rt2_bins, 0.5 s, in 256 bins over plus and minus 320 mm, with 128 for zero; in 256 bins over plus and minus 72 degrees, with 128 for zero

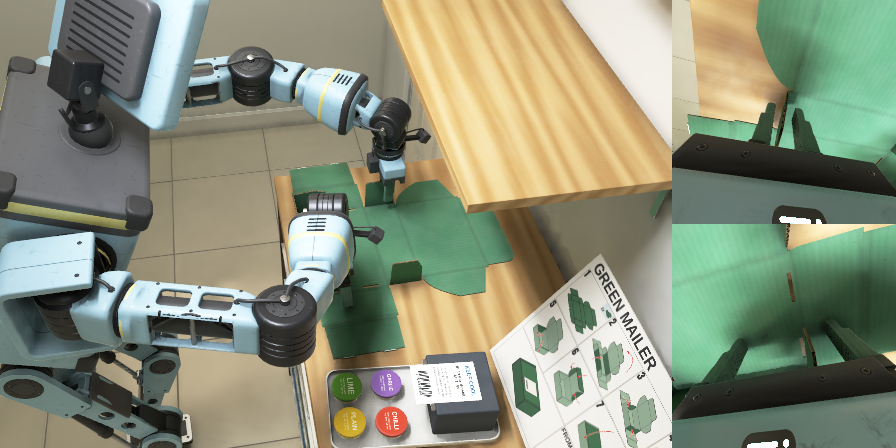R 518 -74 16, 14 0 -99, 2 -100 0, 110. L 660 135 43, 2 1 -100, 3 -100 -1, 25. Base. Camera 325 -985 1188, 13 67 -73, 98 -18 1

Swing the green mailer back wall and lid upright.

0 128 128 128 128 128 128 0 128 128 128 128 127 128 232 128 128 128
